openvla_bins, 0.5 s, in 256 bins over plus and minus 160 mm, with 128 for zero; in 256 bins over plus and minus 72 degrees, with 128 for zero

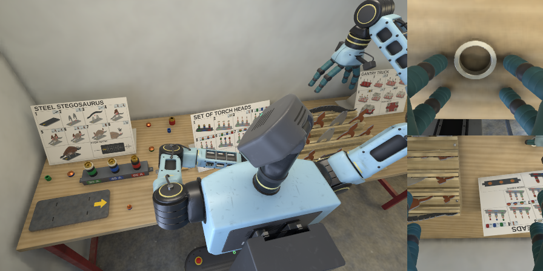R 436 -174 719, -5 68 73, -98 12 -18, 112, tips 19 -66 131, 19 66 131, -19 66 131, -19 -66 131. L 166 258 1007, -5 68 73, 97 -12 18, 51, tips 19 34 131, 19 -33 131, -19 -33 131, -19 33 131. Base. Camera 922, 5 -68 -74

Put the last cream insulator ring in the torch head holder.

128 128 128 128 128 128 255 128 128 128 128 128 128 128 128 128 128 128 128 128 128 128 128 128 128 86 128 123 127 128 135 127 128 135 127 128 121 127 128 128 128
